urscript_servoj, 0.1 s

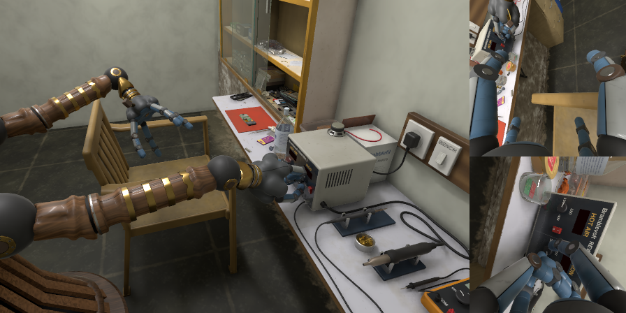R joints -19 14 8 78 9 -30 22, 867 -45 76, 85 26 -46, 53 -43 73, 0, tips 0 34 115, 16 -1 181, 0 -7 139, -18 0 181. L joints 12 -10 20 112 55 -91 11, 529 286 92, 49 -61 -62, -80 -60 -5, 195, tips 0 110 179, 110 0 179, 0 -110 179, -110 0 179. Torso joints 427. Camera 496 -652 609, 24 80 -55, 96 -29 0
servoj([-0.3282, 0.2406, 0.1409, 1.3569, 0.1633, -0.5152, 0.3786]) # right
rq_move(255) # right
set_thumb([0.000, 0.034, 0.115]) # right
set_index([0.016, -0.001, 0.181]) # right
set_middle([0.000, -0.007, 0.139]) # right
set_ring([-0.018, 0.000, 0.181]) # right
servoj([0.2017, -0.1823, 0.3534, 1.9625, 0.9602, -1.5967, 0.1995]) # left
rq_move(0) # left
set_thumb([0.000, 0.110, 0.179]) # left
set_index([0.110, 0.000, 0.179]) # left
set_middle([0.000, -0.110, 0.179]) # left
set_ring([-0.110, 0.000, 0.179]) # left
set_torso([0.427])

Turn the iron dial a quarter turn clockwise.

servoj([-0.2579, 0.2362, 0.1042, 1.3254, 0.4513, -0.4664, 0.2469]) # right
set_thumb([0.000, 0.033, 0.119]) # right
set_index([0.008, 0.000, 0.177]) # right
set_middle([0.000, -0.012, 0.131]) # right
set_ring([-0.010, 0.001, 0.177]) # right
